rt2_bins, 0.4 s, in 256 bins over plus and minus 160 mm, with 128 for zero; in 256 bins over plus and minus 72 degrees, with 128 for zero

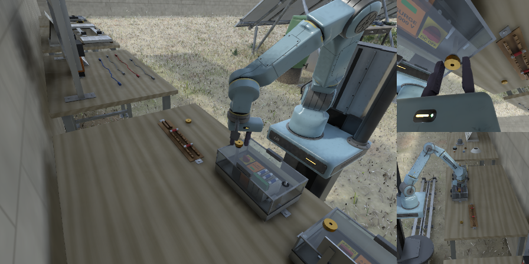R 534 24 108, -1 -1 -100, 84 -54 0, 36. Base. Camera 954 437 524, -46 -69 -56, -85 53 5

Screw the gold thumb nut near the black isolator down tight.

0 129 140 128 129 128 213 128 128 128 128
